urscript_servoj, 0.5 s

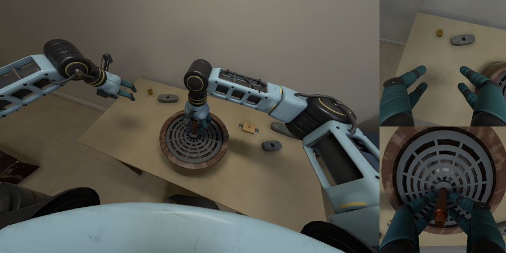R joints 80 13 -81 93 82 -99 8, 419 19 134, -4 -2 -100, 32 95 -3, 23, tips 19 -20 131, 19 19 131, -19 20 131, -19 -19 131. L joints 82 83 -75 123 -105 74 -50, 491 328 206, 48 -2 -88, -3 -100 0, 61, tips 19 39 131, 19 -38 131, -19 -39 131, -19 39 131. Torso joints 636. Base. Head 7 56. Camera 124 11 563, 55 7 -83, 12 -99 0
servoj([1.3978, 0.2215, -1.4124, 1.6273, 1.4394, -1.7241, 0.1451]) # right
rq_move(203) # right
set_thumb([0.019, -0.020, 0.131]) # right
set_index([0.019, 0.019, 0.131]) # right
set_middle([-0.019, 0.020, 0.131]) # right
set_ring([-0.019, -0.019, 0.131]) # right
servoj([1.4393, 1.4407, -1.3105, 2.1440, -1.8328, 1.2925, -0.8729]) # left
rq_move(116) # left
set_thumb([0.019, 0.039, 0.131]) # left
set_index([0.019, -0.038, 0.131]) # left
set_middle([-0.019, -0.039, 0.131]) # left
set_ring([-0.019, 0.039, 0.131]) # left
set_torso([0.636])
set_base([0.000, 0.000, 0.0000])
set_head([0.1229, 0.9784])

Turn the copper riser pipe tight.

servoj([1.4437, 0.1463, -1.4714, 1.6095, 1.4338, -1.6980, -1.0734]) # right
rq_move(204) # right
set_middle([-0.019, 0.019, 0.131]) # right
set_ring([-0.019, -0.020, 0.131]) # right
servoj([1.4376, 1.4409, -1.3119, 2.1446, -1.8344, 1.2900, -0.8722]) # left
rq_move(115) # left
set_thumb([0.019, 0.038, 0.131]) # left
set_index([0.019, -0.039, 0.131]) # left
set_middle([-0.019, -0.038, 0.131]) # left
set_ring([-0.019, 0.038, 0.131]) # left
set_base([0.000, 0.000, 0.0003])
set_head([0.1243, 0.9777])
